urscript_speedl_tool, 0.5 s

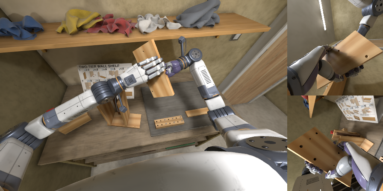R 59 308 355, -53 -17 -83, -74 57 36, 96, tips 16 -8 124, 21 113 118, 4 112 124, -12 111 119, -28 106 101. L 30 293 371, 54 19 82, -73 60 34, 96, tips 15 1 125, 21 -118 116, 4 -117 118, -13 -118 115, -28 -111 96. Base. Head -14 52. Camera 740, 0 79 61, 100 0 0

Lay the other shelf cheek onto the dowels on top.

speedl(in_tool([0.000, 0.000, 0.000, 0.00, 0.00, 0.00]), a=5) # right
rq_move(0) # right
set_thumb([0.005, -0.078, -0.025]) # right
set_index([0.000, 0.048, -0.028]) # right
set_middle([0.000, 0.050, -0.032]) # right
set_ring([-0.001, 0.040, -0.029]) # right
set_little([-0.002, 0.026, -0.022]) # right
speedl(in_tool([0.000, 0.000, 0.000, 0.00, 0.00, 0.00]), a=5) # left
rq_move(21) # left
set_thumb([0.000, 0.000, 0.000]) # left
set_index([0.000, 0.000, 0.000]) # left
set_middle([0.000, 0.000, 0.000]) # left
set_ring([0.000, 0.000, 0.000]) # left
set_little([0.000, 0.000, 0.000]) # left
set_base([0.000, 0.000, 0.000])
set_head([0.00, 0.00])
